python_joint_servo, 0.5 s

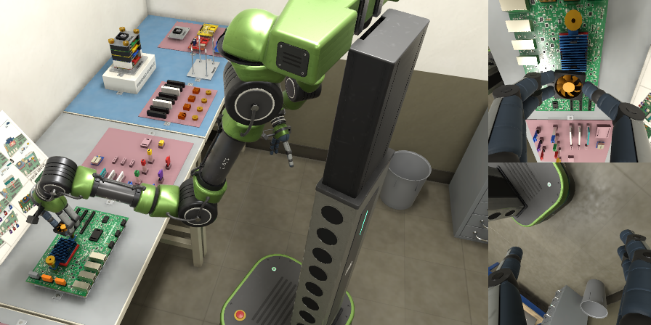R joints 35 19 32 -4 -109 -6, 293 -378 680, -26 18 -95, 83 -46 -31, 126, tips 0 -75 146, 12 74 147, -12 74 147. L joints 38 14 101 16 -81 158, 502 513 992, -3 -2 -100, 97 22 -4, 33, tips 0 24 144, 12 -26 147, -12 -26 146. Torso joints 715. Base. Camera -332 883 2000, 39 -60 -70, -83 -56 2
right.servo_j([0.614, 0.332, 0.558, -0.065, -1.904, -0.100])
right.gripper.move(0.126)
right.move_thumb(0.000, -0.075, 0.146)
right.move_index(0.012, 0.074, 0.147)
right.move_middle(-0.012, 0.074, 0.147)
left.servo_j([0.665, 0.253, 1.767, 0.278, -1.413, 2.749])
left.gripper.move(0.033)
left.move_thumb(0.000, 0.024, 0.144)
left.move_index(0.012, -0.026, 0.147)
left.move_middle(-0.012, -0.026, 0.146)
torso.move(0.715)
base.move(0.000, 0.000, 0.000)

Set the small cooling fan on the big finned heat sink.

left.servo_j([0.697, 0.249, 1.638, 0.226, -1.254, 2.797])
left.gripper.move(0.019)
left.move_thumb(0.000, -0.005, 0.131)
left.move_index(0.012, 0.000, 0.137)
left.move_middle(-0.012, 0.000, 0.137)
